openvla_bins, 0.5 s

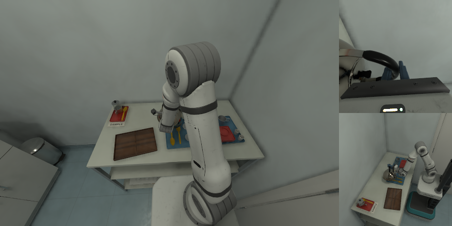R 16 -101 724, 15 -74 65, -2 -66 -75, 18. Base. Camera 1571, 0 -69 -72

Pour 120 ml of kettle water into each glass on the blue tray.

178 128 114 124 156 177 0 128 128 128
